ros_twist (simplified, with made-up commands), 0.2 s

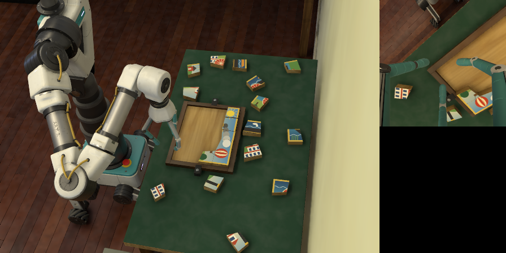R 400 -240 81, 0 0 -100, 95 31 0, 63, tips 0 -38 199, 33 19 200, -33 19 199. Base. Camera 777 -1129 1354, -20 59 -78, 98 19 -10

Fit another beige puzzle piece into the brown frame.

twist: {linear: {x: 0.010, y: 0.207, z: -0.025}, angular: {x: 0.00, y: -0.01, z: 0.47}}
gripper: {position: 0.063}
thumb: {thumb_x: 0.000, thumb_y: 0.000, thumb_z: 0.000}
index: {index_x: 0.000, index_y: 0.000, index_z: 0.000}
middle: {middle_x: 0.000, middle_y: 0.000, middle_z: 0.000}
cmd_vel: {linear: {x: 0.000, y: 0.000}, angular: {z: 0.00}}
